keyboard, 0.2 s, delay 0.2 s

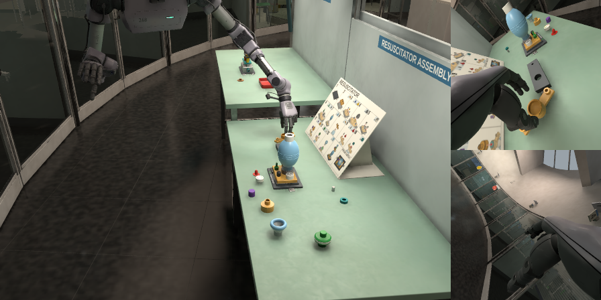R -475 444 1368, -1 65 -76, 39 -69 -61, 96, tips 15 -12 123, 26 105 124, 5 106 125, -16 106 122, -40 102 103. L 286 840 1881, 0 100 1, -21 0 98, 57, tips 15 -11 124, 24 -83 126, 5 -83 125, -11 -40 66, -27 -38 59. Base. Camera 916, -1 45 89, 100 2 0

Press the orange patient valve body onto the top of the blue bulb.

L> f16 x10 thumb 0 -2 0 index 0 3 0 middle 0 4 0
